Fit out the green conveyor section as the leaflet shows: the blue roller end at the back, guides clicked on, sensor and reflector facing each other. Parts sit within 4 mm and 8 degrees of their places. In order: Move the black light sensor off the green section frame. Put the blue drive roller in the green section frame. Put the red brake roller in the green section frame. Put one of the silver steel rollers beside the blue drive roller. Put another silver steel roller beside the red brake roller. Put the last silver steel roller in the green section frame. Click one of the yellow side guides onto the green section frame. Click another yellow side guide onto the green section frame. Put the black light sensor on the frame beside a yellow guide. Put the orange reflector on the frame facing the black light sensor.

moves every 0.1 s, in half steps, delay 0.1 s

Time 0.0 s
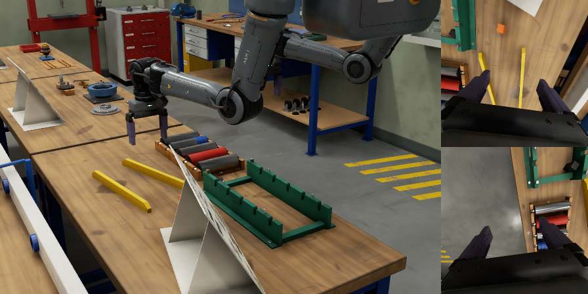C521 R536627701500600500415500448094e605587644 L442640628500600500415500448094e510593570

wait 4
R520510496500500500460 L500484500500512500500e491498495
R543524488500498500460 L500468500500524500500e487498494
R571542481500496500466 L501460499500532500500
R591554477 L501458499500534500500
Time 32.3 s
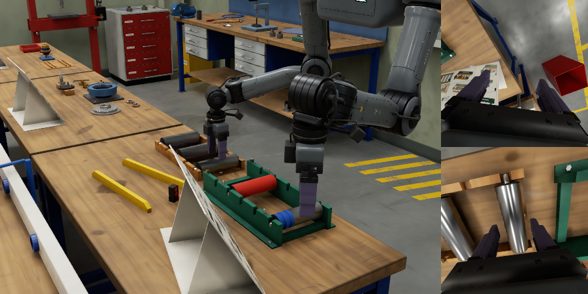C521 R493682691500600500552500415062e576596678 L541618479500600500487500401094e600592541

R499548499
R499534499
R499518501
hold
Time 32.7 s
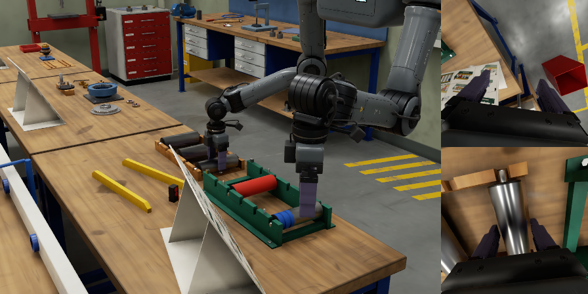C521 R493690691500600500552500415062e573596681 L541618479500600500487500401094e600592541

R500500500
R501500499500500500476
hold
hold
hold
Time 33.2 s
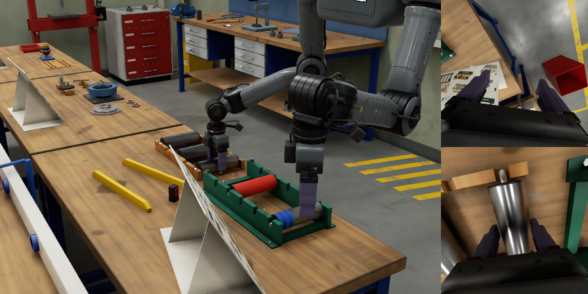C521 R493690691500600500552500415062e573596681 L541618479500600500487500401094e600592541

hold
hold
hold
hold
R500476500
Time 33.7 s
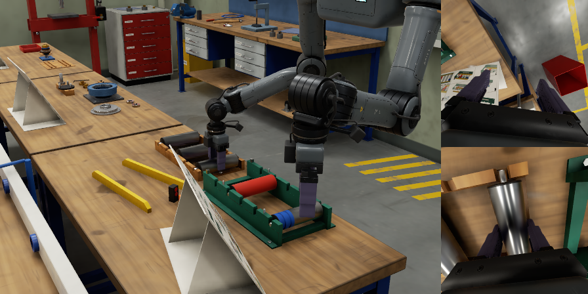C521 R493690691500600500552500415049e573596681 L541618479500600500487500401094e600592541

R500448497
R504416490
R513398474
R531414439
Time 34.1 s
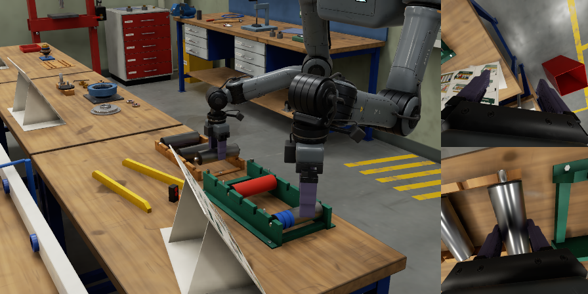C521 R495674688500600500552500415049e580596675 L541618479500600500487500401094e600592541

R548444409
R557472393500500500500
R559486388
R557494387
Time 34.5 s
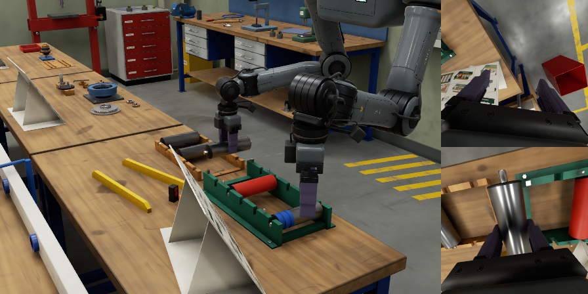C521 R507666667500600501552501415049e594592678 L541618479500600500487500401094e600592541

R558498385
R560500384
R561498383
R560498384
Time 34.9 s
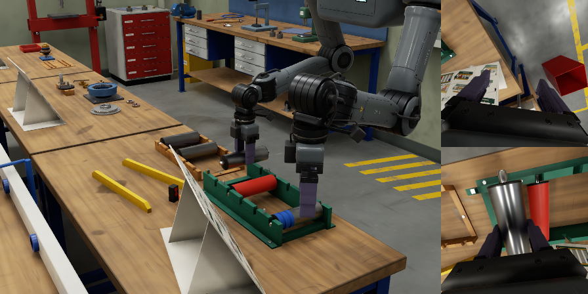C521 R520666642500600501552501415049e592590693 L541618479500600500487500401094e600592541

R560500384
R561502385
R560504387
R557512390
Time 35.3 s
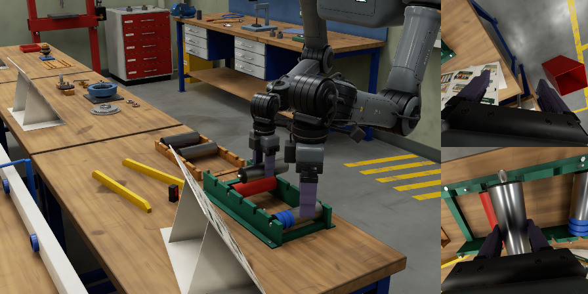C521 R534667617500600501552501415049e577593694 L541618479500600500487500401094e600592541

R552522399
R536528428
R519528461
R506518487
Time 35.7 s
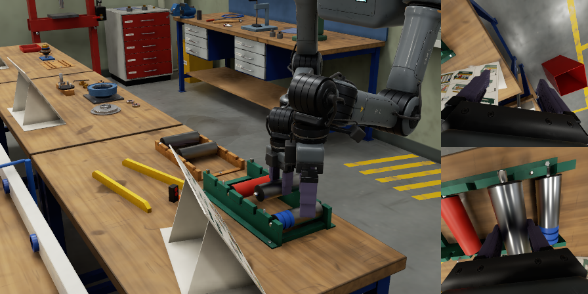C521 R543673601500600500552500415049e570596684 L541618479500600500487500401094e600592541

hold
R499498499
hold
R500500500
R499516499
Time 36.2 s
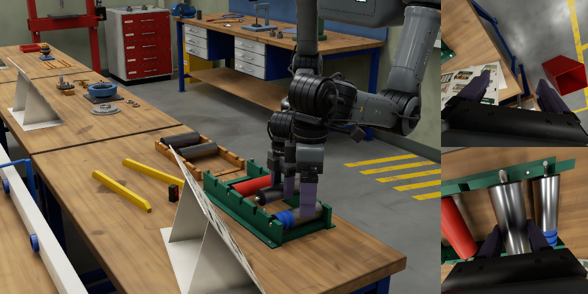C521 R543674600500600500552500415049e570596684 L541618479500600500487500401094e600592541

R499532499
R499536499
R499534501
R499532501
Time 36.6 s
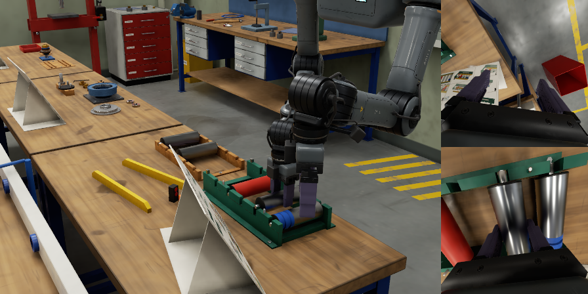C521 R543682600500600500552500415049e570597681 L541618479500600500487500401094e600592541

R500526500
R499512499
hold
R500498500
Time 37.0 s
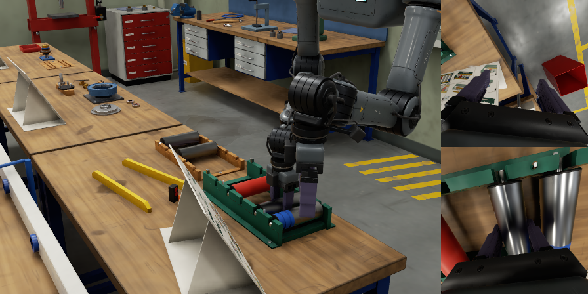C521 R542686600500600500552500415049e570597679 L541618479500600500487500401094e600592541

hold
R500502500500500500513
hold
hold
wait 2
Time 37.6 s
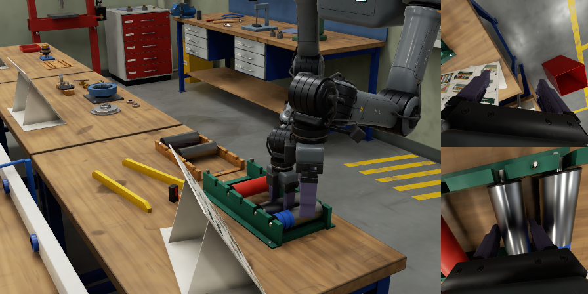C521 R542686600500600500552500415062e570597679 L541618479500600500487500401094e600592541

hold
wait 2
R500476500
R497450506
R483434533
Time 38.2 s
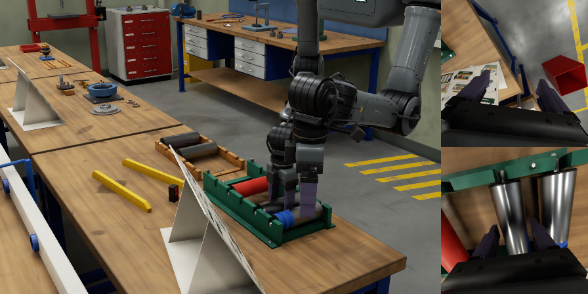C521 R542680601500600500552500415062e570597682 L541618479500600500487500401094e600592541

R466432564
R450450593
R441474606
R437490613500500500500
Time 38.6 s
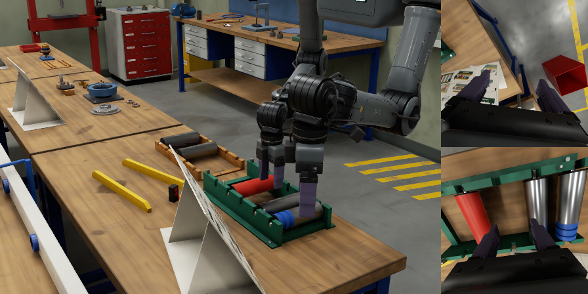C521 R532669619500600500552500415062e578593694 L541618479500600500487500401094e600592541

R436498615
R437500616
R437500616
R436500615
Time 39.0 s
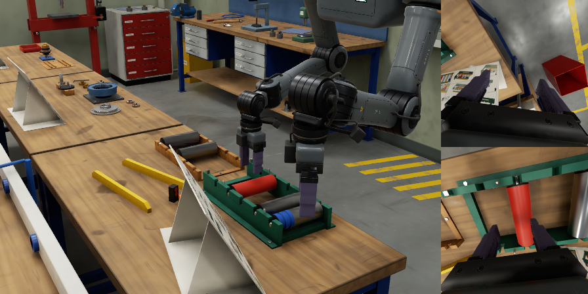C521 R518669644500600499552499415062e592591690 L541618479500600500487500401094e600592541

R436502615
R436500615
R437500613
R437500613
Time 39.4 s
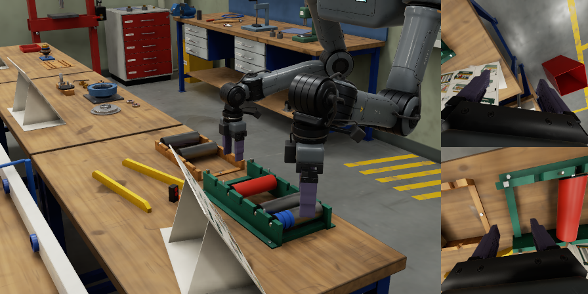C521 R504669669500600499552499415062e590593676 L541618479500600500487500401094e600592541

R434500613
R434500613
R436500612
R436500615
